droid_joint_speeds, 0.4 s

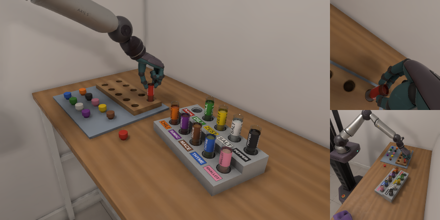R joints -51 56 -45 80 38 24 7, 666 218 95, -1 0 -100, 99 -10 -1, 18, tips 15 31 124, 24 63 125, 6 64 125, -10 40 63, -21 39 57. Torso joints 684. Base. Camera 184 -438 435, 57 67 -48, 77 -64 2

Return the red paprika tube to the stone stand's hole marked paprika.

[-0.01, -0.04, -0.03, -0.01, -0.02, 0.05, 0.01, 0.97, 0.000, 0.000, 0.000, 0.001, -0.003, -0.001, -0.002, -0.003, -0.001, 0.001, -0.001, -0.011, 0.001, 0.000, -0.007, 0.000, 0.000, 0.000, 0.000]
